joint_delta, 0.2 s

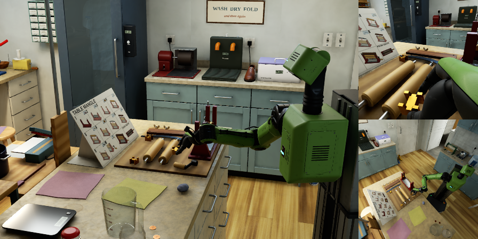R joints 0 54 124 -101 120, 463 -475 93, 58 -19 -79, -13 -98 14, 14, tips 15 26 124, 15 65 125, 6 45 62, -10 43 56. Torso joints 663. Base. Camera 595 1331 889, -7 -94 -34, -100 8 -1

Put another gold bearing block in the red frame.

R496500499504503486t502518495i503482495m500500500r500500500 T515 B500500500
